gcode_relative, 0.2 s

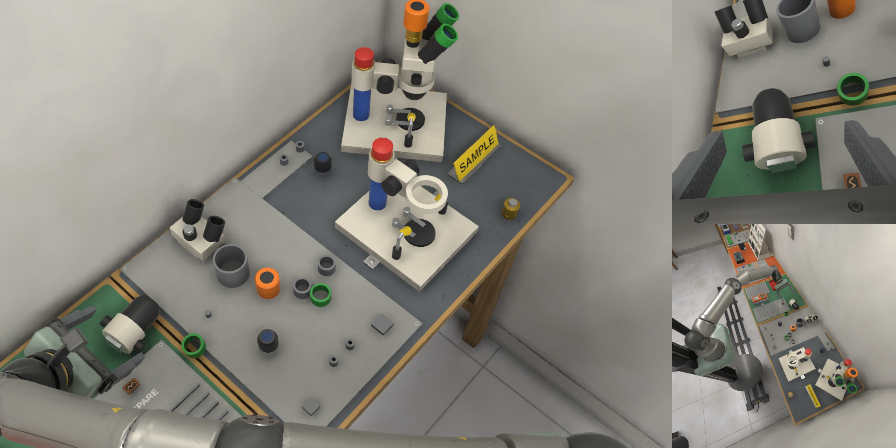R 685 229 98, 20 -76 -62, -96 -4 -27, 95. Base. Camera 113 361 1118, 37 -42 -83, -74 -67 1

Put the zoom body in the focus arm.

G91 G1 X7.3 Y17.5 Z-14.6 A-1.9 B1.9 C4.8 S94.5
